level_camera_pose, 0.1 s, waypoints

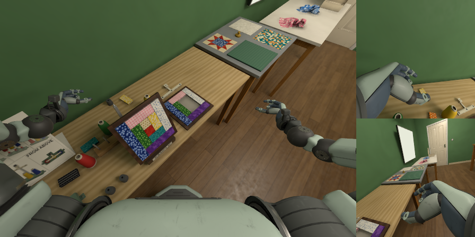R 380 492 380, -57 46 68, 76 -1 64, 34, tips 13 7 105, 13 71 106, 5 36 62, -8 34 55. L -382 428 379, 57 47 67, 76 0 -65, 33, tips 12 -8 105, 13 -70 105, 6 -36 62, -9 -34 55. Base. Head 0 58. Camera 750, 0 85 53, 100 0 0
R595623345443546568576499564034t500500500i500500500m500500500r500500500 L404607345557547567576500435033t500500500i500500500m500500500r500500500 B500500500 E500500

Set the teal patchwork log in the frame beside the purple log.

R596623345443547567577500564033t500501500 L405607345557548567576500435033m500500499 B483510503 E500499
